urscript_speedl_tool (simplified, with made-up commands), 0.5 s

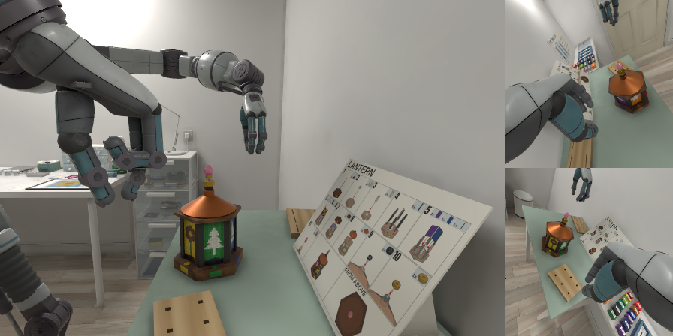R -159 85 316, 0 100 -1, 70 0 71, 0, tips 21 44 153, 24 72 155, 9 54 93. L 0 86 824, -1 100 0, -32 0 95, 41, tips 21 -27 153, 33 -88 155, 9 -88 155. Base. Camera 371, 0 18 98, 100 -2 0

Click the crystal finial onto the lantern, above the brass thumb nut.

right: speedl(in_tool([0.000, 0.000, 0.000, 0.00, 0.00, 0.00]), a=5)
right: rq_move(255)
right: set_thumb([0.000, 0.000, 0.000])
right: set_index([0.000, 0.000, 0.000])
right: set_middle([0.000, 0.000, 0.000])
left: speedl(in_tool([-0.005, 0.003, 0.001, 0.00, 0.00, -0.02]), a=5)
left: rq_move(168)
left: set_thumb([0.000, 0.000, 0.000])
left: set_index([0.000, 0.000, 0.000])
left: set_middle([0.000, 0.000, 0.000])
set_base([0.000, 0.000, 0.000])
